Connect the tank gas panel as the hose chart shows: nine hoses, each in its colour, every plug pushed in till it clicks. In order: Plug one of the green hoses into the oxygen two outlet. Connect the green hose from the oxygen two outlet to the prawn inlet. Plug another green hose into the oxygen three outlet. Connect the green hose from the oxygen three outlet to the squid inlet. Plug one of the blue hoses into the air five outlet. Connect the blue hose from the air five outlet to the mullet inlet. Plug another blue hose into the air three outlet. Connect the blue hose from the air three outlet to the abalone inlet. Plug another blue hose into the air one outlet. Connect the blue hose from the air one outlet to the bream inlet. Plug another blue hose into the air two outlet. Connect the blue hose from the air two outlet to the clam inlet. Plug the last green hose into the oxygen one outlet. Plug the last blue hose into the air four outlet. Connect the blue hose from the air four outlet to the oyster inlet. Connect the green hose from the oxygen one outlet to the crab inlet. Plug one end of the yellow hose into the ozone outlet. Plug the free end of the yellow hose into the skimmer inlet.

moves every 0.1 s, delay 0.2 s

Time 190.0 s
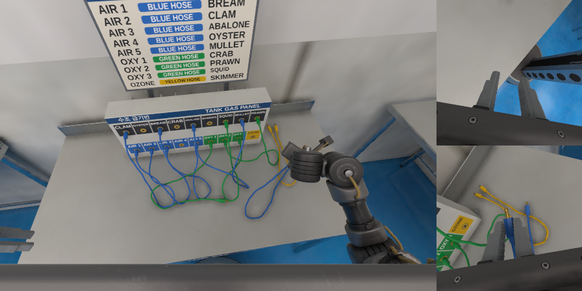C554 R571651350527571565580521443014e595638264 L380643275554584509559470425030e343540223 E500554

B500500510
B500500527
R499500500 L499500499 B500500545
R498499500 B500500556
R498499500 B500500560
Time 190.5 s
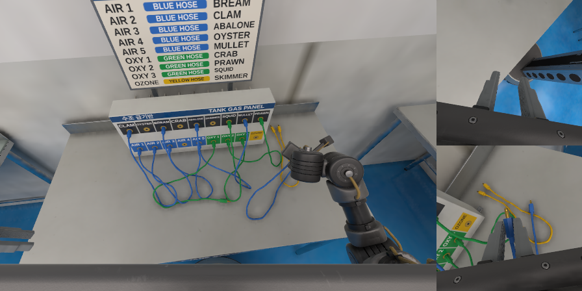C554 R571651350527572565580521443014e594638266 L379642275554584509560470425030e342540219 E500554

L500500498 B500500556
B500500545
B500500530
R502501500 L502499502
R503501500
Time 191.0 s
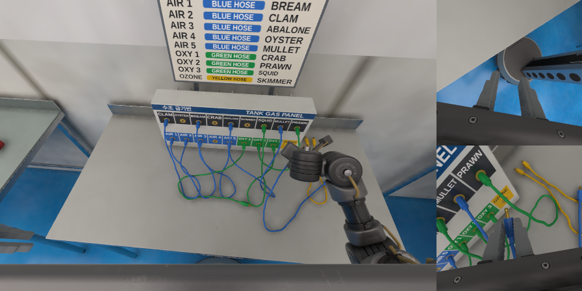C554 R571651350527571565580521443014e595638265 L380643275554584510560470425030e343539221 E500554

R502500500 L501500502
hold
hold
R497499500
R485499502499497500500
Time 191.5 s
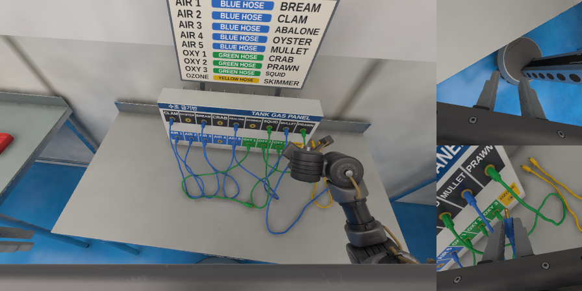C554 R571651350527572564580521443014e595638264 L380643275554584509560470425030e343540223 E500554

R470499505498494500500
R456499508497492499500
R446499509496491499500
R441497510496490499500e458499522
R439497510497489499500e459496523
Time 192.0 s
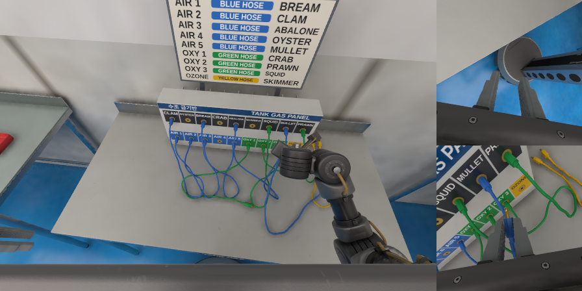C554 R556650353522574564585518450014e582639270 L380642276554584509560470425030e343540223 E500554

R440498509497489499500
R442498509496490499500
R441499510496489499500
R441502511496489498500
R445512513495489498500
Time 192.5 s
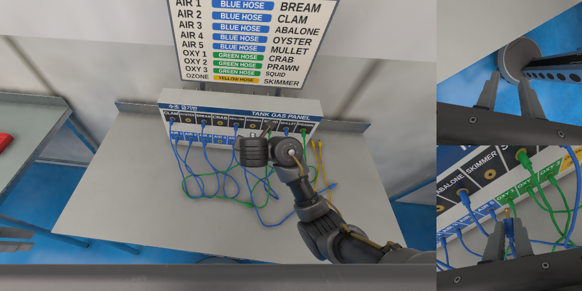C554 R524649358511578562593513467014e563635284 L380643275554584509560470425030e343540223 E500554

R452524515493489498500
R470539516492490498500
R488550517492492498500
R500553517492495498500e508472530
R504548517493496498500e499478520
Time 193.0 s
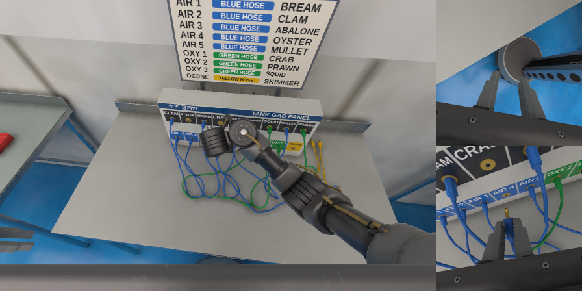C554 R500662366505583555599504484014e560619305 L380643275554584509560470425030e343540223 E500554

R503534517
R500520516
R499509509
hold
R501501500
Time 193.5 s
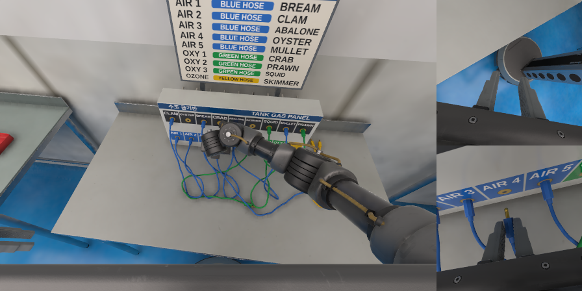C554 R500681375505587549599500489014e557612311 L380643276554584509560470425030e343540223 E500554

hold
hold
hold
hold
hold
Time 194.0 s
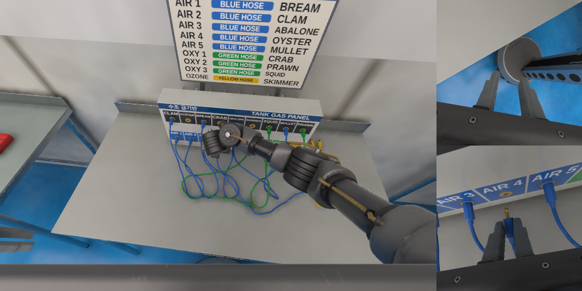C554 R500682375505587549599501489014e557612311 L380643275554584509560470425030e343540223 E500554

R501500500
hold
hold
hold
R502503502499500500500
R504505505
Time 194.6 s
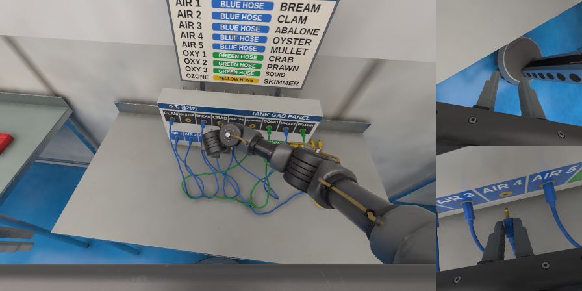C554 R500682375505587549599501489014e557612311 L380643275554584509560470425030e343540223 E500554

R504505507
R503503507
R502501507
R501500507
R501500508
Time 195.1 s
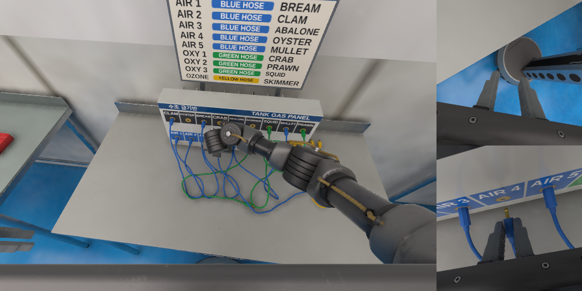C554 R501684378505588548599501489014e556610312 L380643275554584509560470425030e343540223 E500554

R501500509
R501500510
R502499511
R503500512
R503500514
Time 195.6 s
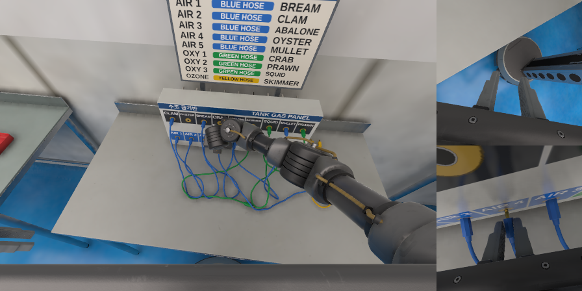C554 R502684382504588547599501489014e553608314 L380643276554584509560470425030e343540223 E500554

R503500513
R503501514
R503501512
hold
hold
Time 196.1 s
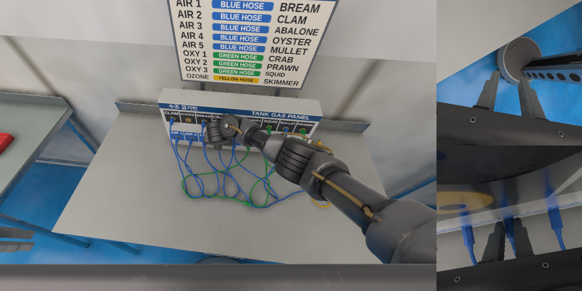C554 R502684386505589546599500489014e551606315 L380643276554584510560470425030e343540224 E500554

hold
hold
R502500504
R501500499
R501501498
hold
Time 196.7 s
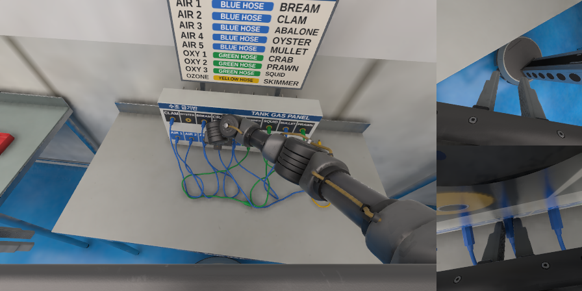C554 R502684385505588547599501489014e553607314 L380643276554584509559470425030e343540223 E500554

hold
hold
hold
R501500498499501500515
hold
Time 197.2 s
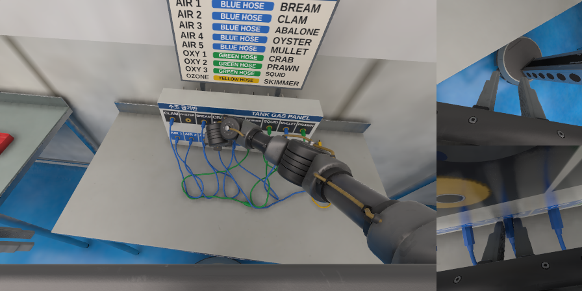C554 R502684385505588548599501489014e553607314 L380643275554584509559470425030e343540223 E500554

hold
hold
R499498499500499500500
R497487494501497500500e511499503
R495474487503494500500
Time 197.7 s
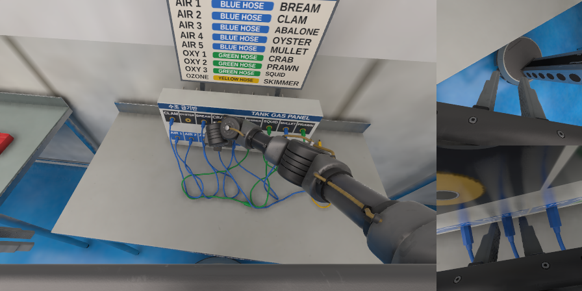C554 R502684384505588547599501488029e553608314 L380643276554584509559470425030e343540223 E500554

R491461478506487499500
R487455469509480500500
R489452464512477501500e539503497
R495454461512476501500e542499498
R510460461512477502500
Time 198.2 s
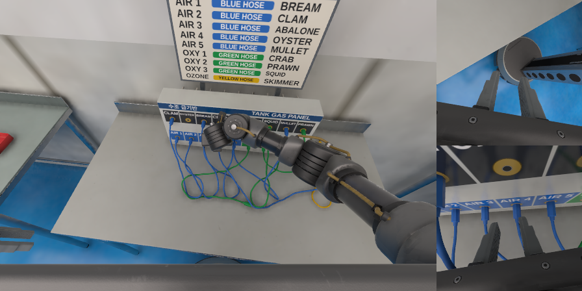C554 R497665373492582557599501512029e569609313 L380642275554584509559470425030e343540223 E500554

R525467461512480504500
R537476461510483505500
R544482462509485505500
R548485464508486505500
R549486465507487505500
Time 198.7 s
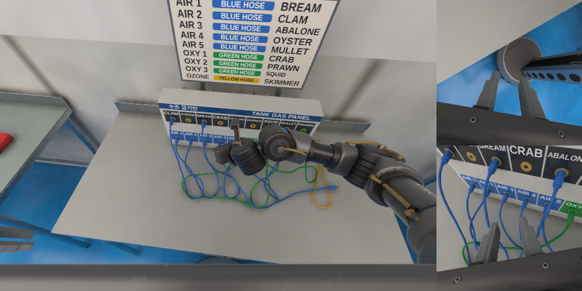C554 R508647352465567565588500548029e606604306 L380643275554584509559470425030e343540223 E500554

R549487466505489505500
R549489466503490505500
R550492466501491504500
R552494465499492502500
R552496465496493501500
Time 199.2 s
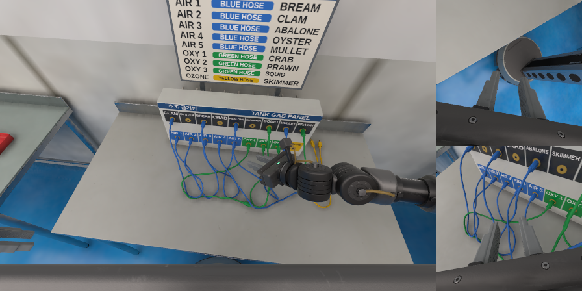C554 R535641333446558561576502565029e641593278 L380643276554584509559470425030e343540223 E500554

R552498465494494500500
R553500465493495499500
R552501466491496498500
R554502466489496497500
R554503466489496497500
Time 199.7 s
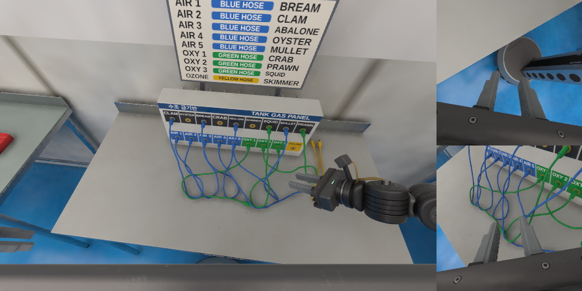C554 R563639314440563549568509573029e658567252 L380643276554584509559470425030e343540223 E500554

R555504465489496496500
R555504465488496496500
R555503466488496496500e499469470
R554503466489496496500
R554503466489496496500
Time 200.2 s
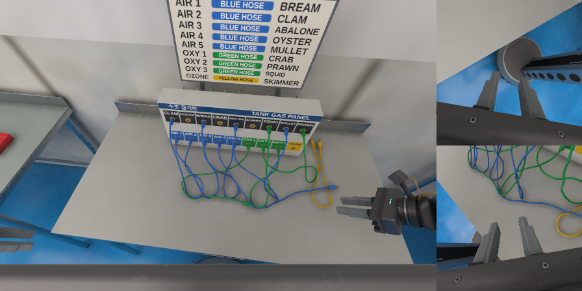C554 R593641295441575530564520575029e660545234 L380643276554584509559470425030e343540223 E500554

R552503467489495495500
R543503473491496496500
R533502480493497497500
R519501489496498498500
hold
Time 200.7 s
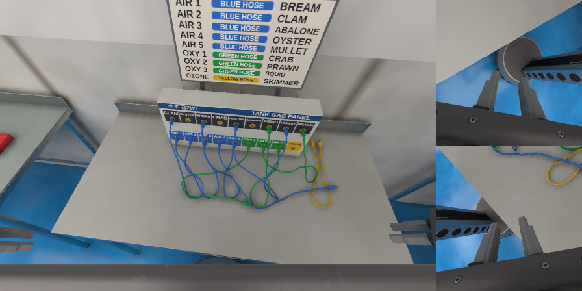C554 R619642279446583512560529575029e659536227 L380642276554584509559470425030e343540223 E500554

R501500499499500500500
R500500500
hold
hold
hold
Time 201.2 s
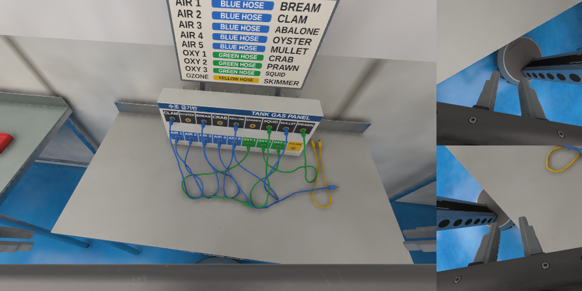C554 R622642277446584509559530575029e659536227 L380643276554584509560470425030e343540223 E500554

B500500498
B500500490
B500500479
R501500499 B500500467
L501500501 B500500457
B500500448
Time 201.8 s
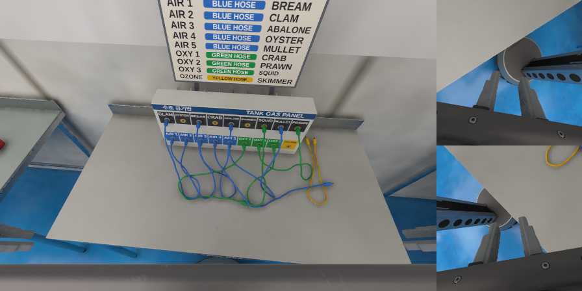C554 R622642277446584509559530575029e659536227 L380643275554584509560470425030e343540223 E500554

B500500441
R500500499 B500500434
B500500428
L501499500 B500500425
B500500423
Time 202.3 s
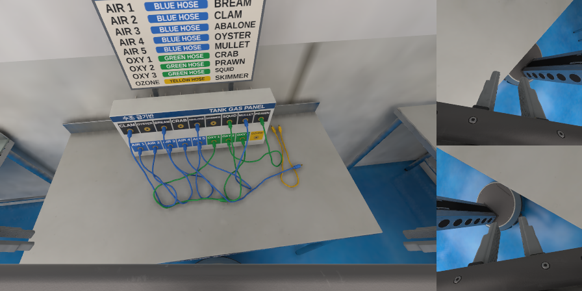C554 R622642276446584509559530575029e659536227 L380643276554584509559470425030e343540223 E500554

B500500424
B500500424
B500500427
B500500433
B500500439
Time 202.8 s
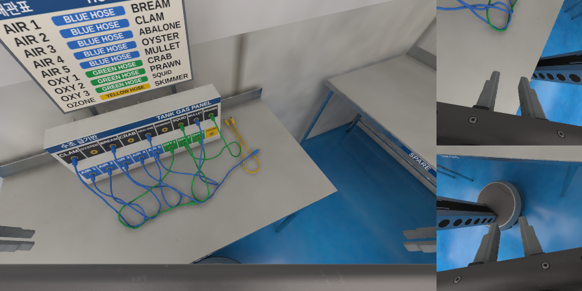C554 R622642276446584509559530575029e659536227 L380642276554584509559470425030e343540223 E500554

R500500500 B500500446
B500500455
B500500465
R499500501 B500500475
L499500499 B500500486
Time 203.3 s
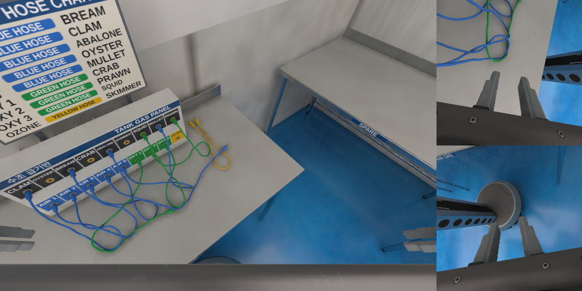C554 R622642276446584509559530575029e659536227 L380642276554584509559470425030e343540223 E500554

R499500501
L499501499
hold
L500500500
hold
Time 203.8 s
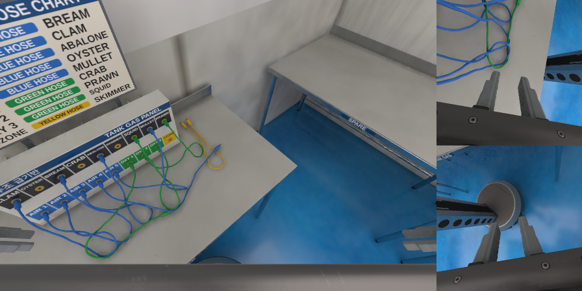C554 R622642277446584509559530575029e659536227 L380643275554584509560470425030e343540223 E500554

hold
L513501511501500501500
L526503522501499502500
L536505531501499503500
L543505537502498504500
L546505540502498504500
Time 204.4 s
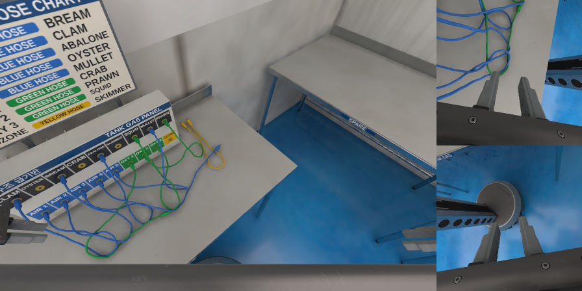C554 R622642277446584509559530575029e659536228 L390644284551585511561473426030e342545229 E500554

L548505541502498504500
L548505540502498504500
L547505540502498504500
L547505541502499504500
L548505541502499504500e523528565
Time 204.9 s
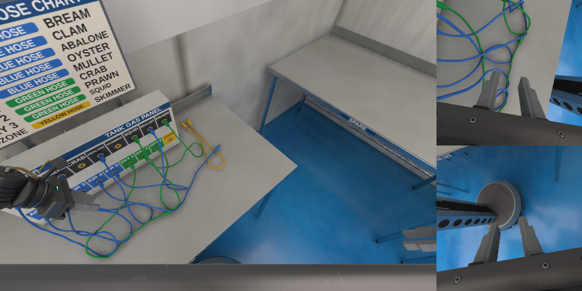C554 R622642277446584509559530575029e659536227 L415647306544588516566480427030e343563255 E500554

L548505541502498505500e530524567
L548505541502498505500
L547505540502498504500
L547505540502498504500
L547505539502498505500
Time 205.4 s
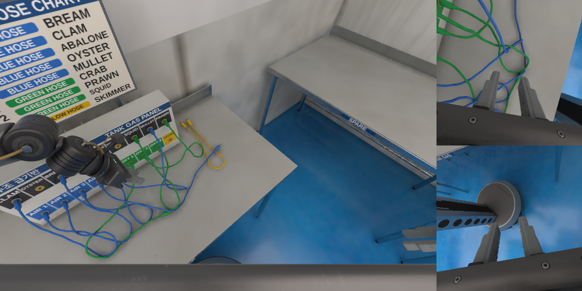C554 R622642277446584509559530575029e659536227 L441650328537591520569488429030e360576290 E500554

L547505540502498505500
L548505540502498504500
L548505540502498504500e557501539
L547505540503498505500
L546506540503497505500
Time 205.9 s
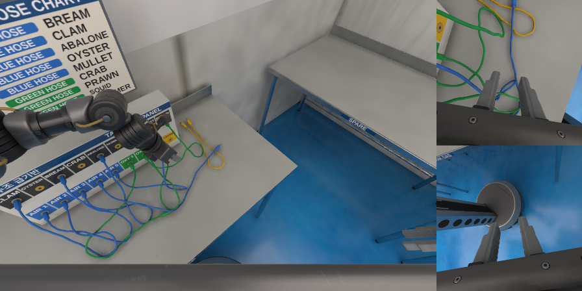C554 R622642277446584509559530575029e659536227 L467653351529593524572496431030e390581315 E500554

L545511540503497504500
L542519539504498503500
L535532535505498501500
L526543530507498500500e539521498
L516550524508498499500e527526492
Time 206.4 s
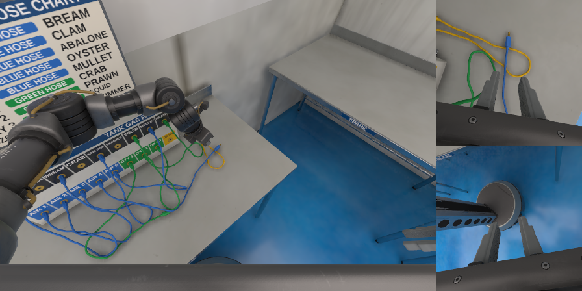C554 R621642277446584509559530575029e658536227 L491662372521593530575504434030e421584326 E500554

L509551518509499498500e519529489
L503541512508499498500
L501528508505499499500
L499515504503500499500
L499506501
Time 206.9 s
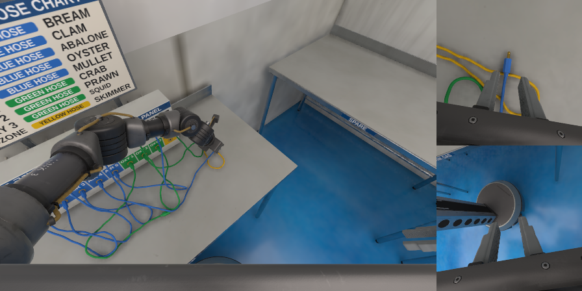C554 R622642277446584509559530575029e659536227 L497684381522588542577511437030e434596321 E500554

hold
hold
hold
L499500500
L501507504499498502496
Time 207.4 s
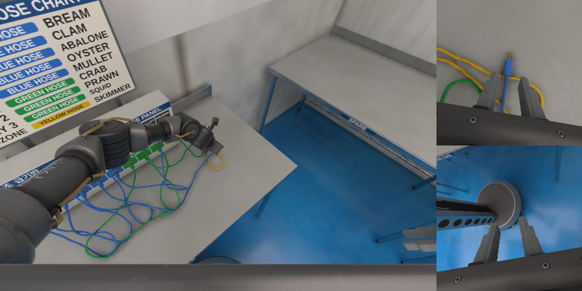C554 R622642277446584509559530575029e659536227 L497686382523587543577511437030e434597321 E500554

L505520511497494504500
L507524513497493504500
L505520510
L502513506
L500507504
